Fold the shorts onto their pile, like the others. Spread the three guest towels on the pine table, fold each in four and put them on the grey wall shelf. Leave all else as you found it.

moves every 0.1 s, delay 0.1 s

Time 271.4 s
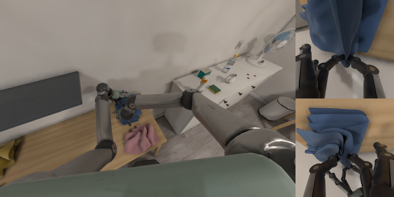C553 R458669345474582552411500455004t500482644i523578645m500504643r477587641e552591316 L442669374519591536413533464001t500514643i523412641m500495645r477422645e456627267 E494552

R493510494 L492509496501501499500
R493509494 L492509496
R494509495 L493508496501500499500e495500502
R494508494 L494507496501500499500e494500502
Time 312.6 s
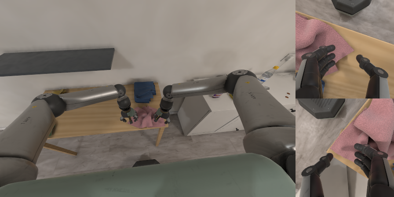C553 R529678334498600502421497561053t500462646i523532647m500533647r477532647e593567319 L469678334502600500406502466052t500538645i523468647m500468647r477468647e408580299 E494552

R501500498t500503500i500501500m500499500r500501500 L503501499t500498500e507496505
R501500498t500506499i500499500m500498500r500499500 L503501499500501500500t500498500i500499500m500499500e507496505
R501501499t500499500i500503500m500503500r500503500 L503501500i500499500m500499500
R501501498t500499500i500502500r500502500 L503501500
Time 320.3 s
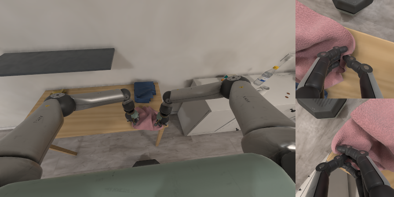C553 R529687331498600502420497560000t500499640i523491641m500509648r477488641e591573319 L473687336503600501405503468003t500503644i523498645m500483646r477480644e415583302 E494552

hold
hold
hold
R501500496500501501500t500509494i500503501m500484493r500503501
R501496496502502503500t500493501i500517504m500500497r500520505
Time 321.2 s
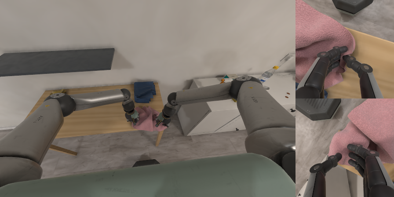C553 R530683329490599509424487564024t500479644i523520647m500521647r477520647e598572316 L473687336503600501405503468003t500503644i523498645m500483646r477480644e415583301 E494552

R504493494509505509500t500490500
R505495493509505508500
R505497491509504508500
R506497490509504509500
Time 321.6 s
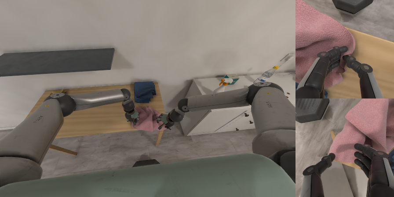C553 R532680327479595523432469566049t500466645i523532647m500533647r477533647e611572308 L473687336502600501405503468003t500503644i523498645m500483646r477480644e414583301 E494552

R507497489509505509500
R507498488510505508500
R508499487510505508500
R508499487509505509500
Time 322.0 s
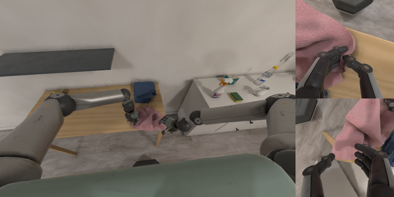C553 R535679323469587537442452565050t500465645i523533646m500533647r477533647e623575296 L473687336502600501405503468003t500503644i523498645m500483646r477480644e414583302 E494552

R508499488508504508500
R508499488508503506500
R506499491507503505500
R503500494504502504500e505508486
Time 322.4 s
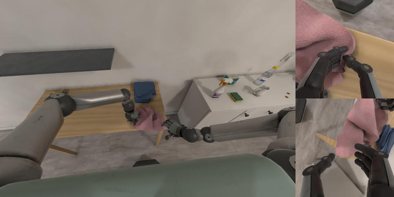C553 R538679318463579549451439562050t500465645i523533646m500533647r477533647e631578285 L473687336502600501405503468003t500503644i523498645m500483646r477480644e414583302 E494552

R501500497502501502500
hold
hold
hold
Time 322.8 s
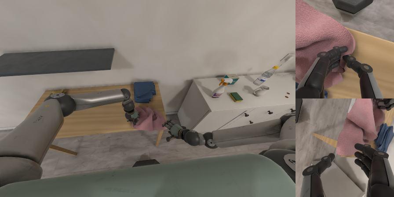C553 R539679317462577551454436561050t500465645i523533646m500533647r477533647e633580281 L473687336502600501405503468003t500503644i523498645m500483646r477480644e414583302 E494552

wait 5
R499501498502502501500t500503500i500497500m500496500r500496500
R499502495503503501500t500505500i500495500m500495500r500495500
R499504493505505502500m500495500r500495500
R499505492507507503500t500505500i500495500m500495500r500495500
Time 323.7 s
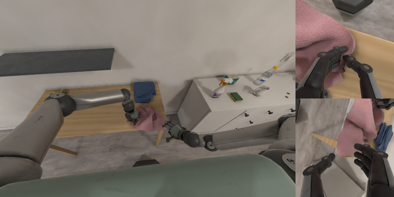C553 R539679316462575554456434561046t500467645i523531647m500531647r477531647e632582280 L473687336502600501405503468003t500503644i523498645m500483646r477480644e414583302 E494552

R499507491508508504500t500503500i500499500m500498500r500498500
R499508492509509504500t500511498i500494499m500494499r500494499
R498509492509510504500t500502500i500499500m500499500r500499500
R498509494509511504500t500507498i500496499m500496499r500495499e480537486
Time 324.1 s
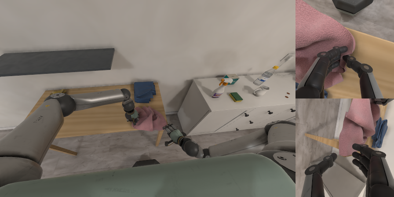C553 R539682313465566566467425558036t500472645i523527646m500526647r477527647e627594278 L473687336502600501405503468003t500503644i523498645m500483646r477480644e414583302 E494552

R498510496510511504500t500497501i500501501m500501500r500501500e481537480
R497510497510510504500e481535476
R496511498510510503500e478534475
R496513500509511502500e475533475
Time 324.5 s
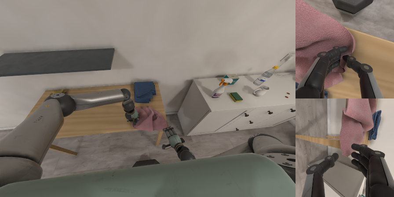C553 R539686312471556578480417552031t500475644i523525646m500524646r477524646e620609270 L473687336502600501405503468003t500503644i523498645m500483646r477480644e414583302 E494552

R496512502509511502500e474531474
R496510504508511502500e475526476
R497505506505507501500e483515484
R498501507502503500500e493506493
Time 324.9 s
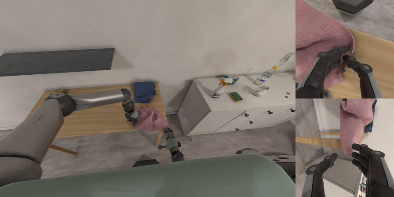C553 R538691313484542589493409542035t500473645i523526647m500525646r477526646e609622259 L473687336503600501405503468003t500503644i523498645m500483646r477480644e415583302 E494552

R498500509e499501497
R498499511e500500499
R498499511e501500500
R498499510e501500499
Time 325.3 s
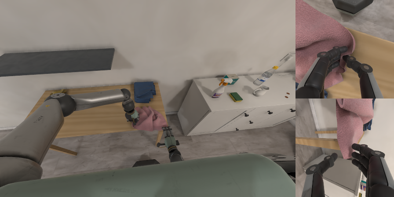C553 R537692317486541590494409540035t500473645i523526647m500525646r477526646e607623257 L473688336502600501405503468003t500503644i523498645m500483646r477480644e415583302 E494552

R498499508e501500498
R499499505e501500498
Re501500499
hold
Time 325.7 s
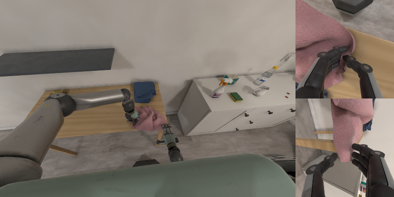C553 R536691321486541590494409540035t500473645i523526647m500525646r477526646e608623256 L473687336503600501405503468003t500503644i523498645m500483646r477480644e415583302 E494552

R499499500
hold
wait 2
R500502500
R499504502e498502495
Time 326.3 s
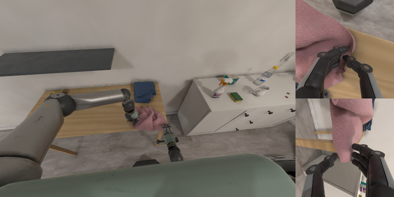C553 R536691321486541590494409540035t500473645i523526647m500525646r477526646e608623256 L473687336503600501405503468003t500503644i523498645m500483646r477480644e415583302 E494552

R499503503e498502493
R499501503e499501495
R499500504
R499500505
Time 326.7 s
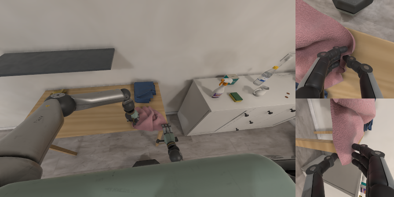C553 R536693323486541590494409540035t500473645i523526647m500525646r477526646e608624254 L473687336503600501405503468003t500503644i523498645m500483646r477480644e415583302 E494552

hold
R499499501
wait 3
R500499499t500501500i500498500
R500499498t500504500i500495500m500496500r500496500
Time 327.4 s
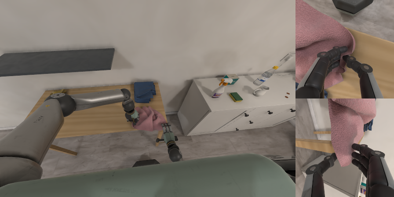C553 R536693324486541590494409540035t500473645i523526647m500525646r477526646e608624254 L473687336503600501405503468003t500503644i523498645m500483646r477480644e415583302 E494552

Rt500505500i500494500
R499499498t500505500i500494500m500495500r500496500
R499499497t500505500i500494500m500495500r500496500
R500499497t500505500i500494499m500495500r500496500
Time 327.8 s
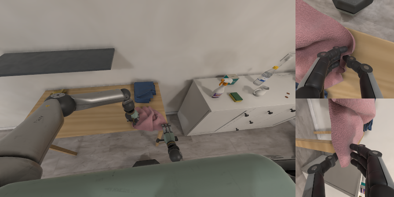C553 R536692324486541590494409540026t500477645i523521647m500521646r477522646e608624254 L473687336503600501405503468003t500503644i523498645m500483646r477480644e415583302 E494552

R500499497t500505500i500493499m500495500r500496500
R500499498t500505500i500493499m500495500r500496500
R500499498t500505500m500495500r500495500
R500499497t500505500i500493499m500495500
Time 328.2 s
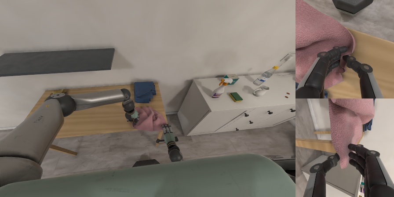C553 R536692323486541590494409540018t500482645i523517647m500517647r477518646e608624253 L473687336503600501405503468003t500503644i523498645m500483646r477480644e415583302 E494552

Rt500505500i500493499m500494500r500495500
R500500497t500505500i500493499m500494499r500495500
Rt500505500i500492499m500493499r500495500
Rt500505500i500492499m500492499r500494500
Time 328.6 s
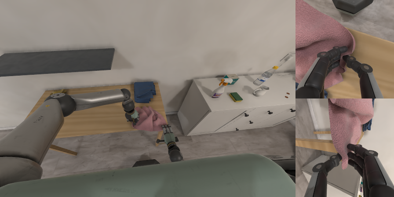C553 R536691322486541590494409540008t500488645i523515648m500514648r477514647e608624253 L473687336503600501405503468003t500503644i523498645m500483646r477480644e415583302 E494552

Rt500505500i500497498r500494499
Rt500505500m500497499r500493499
Rt500505500r500492499
Rt500506499i500498499r500497499
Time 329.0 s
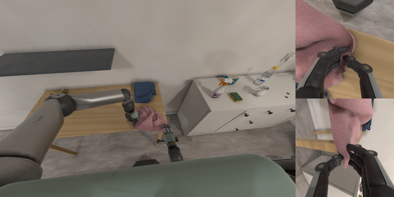C552 R536691322486540590494408540003t500491645i523513647m500513648r477512648e608624253 L473687336503600501405503468003t500503644i523498645m500483646r477480644e415583302 E494552

Rt500502499m500495498r500496498
Rt500511494i500493498m500489496r500490496
Rt500519489i500488496m500484494r500485494
Rt500525484i500485494m500480492r500481492
Ri500486494
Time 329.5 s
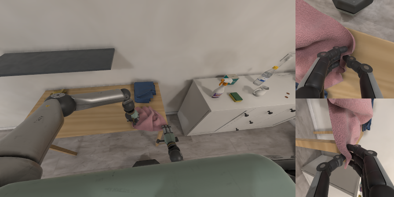C552 R536691322486540591494408540000t500496644i523511647m500514648r477510647e608624253 L473687336503600501405503468003t500503644i523498645m500483646r477480644e415583302 E494552

hold
hold
Rt500521486i500495498
hold
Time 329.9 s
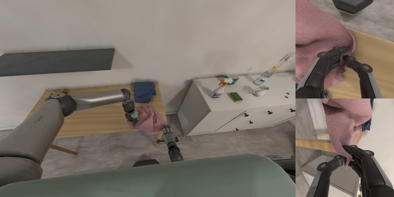C552 R536691322486540591494408540000t500498643i523502643m500514648r477507646e608624253 L473687337503600501405503468003t500503644i523498645m500483646r477480644e415583302 E494552

hold
R500501499 L497501497500499501500
R500497498497499501500 L497496497500498500500
R501493498495499502500 L497490498500496500500
R501488498494499502500 L497483498500495499500
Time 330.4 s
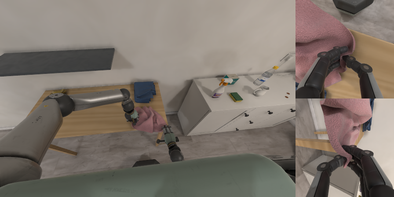C553 R537690321485542589494409542000t500498643i523500642m500514648r477502644e610623253 L473686336503600501406503466003t500502644i523499645m500482646r477482644e414583301 E494552

R502483497493499502500r500494497 L497479497500493498500
R502480498492499503500 L495477496500491498500
R502478500490498503500r500499500 L494477494499490497500m500518494
R502477501487498502500 L492478493497488496500i500508496e484489496
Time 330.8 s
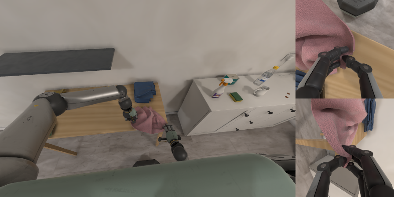C553 R537683321482552584497415552000t500498643i523499642m500514648r477495641e617617254 L471677334505600502411506455003t500502644i523501644m500482647r477483644e408580300 E494552

R502476501486498502500 L491480491496486496500e483485496
R502476502487498503500 L490480490496486496500e482484495
R503476501487498503500 L489480487496486496500e480488492
R502475501488498503500m500479492 L489481487497487496500
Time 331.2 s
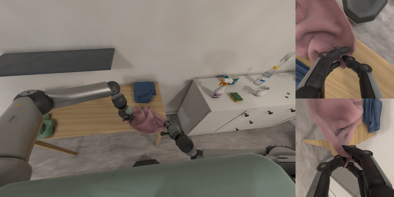C553 R539673321478567571497427568000t500498643i523499642m500514648r477494641e627605260 L467668331512599498422508437002t500501644i523502644m500481647r477482644e400574297 E494552

R501477501489499502500e519460518 L490483488497488497500
R500480500490499502500e514462520 L491484490497490497500r500504499
R501482500490498502500e510466518 L492485491497490497500e486489492
R501483500490498502500e506472518 L493485491497490497500e485486494
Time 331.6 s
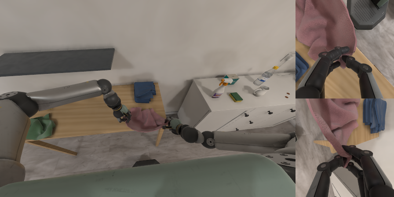C553 R539664322474577559498439579000t500498643i523499642m500514648r477494641e636589267 L463661326517598496435509424002t500501643i523502644m500481647r477482644e392571292 E494552

R501482500490499503500e501477521 L494484491497489496500e485489490
R501480500488499503500 L493482490497488495500e483494486
R501478501487498503500 L492480489496487494500e481495483
R500478502487498503500 L492480488496487494500e481494482
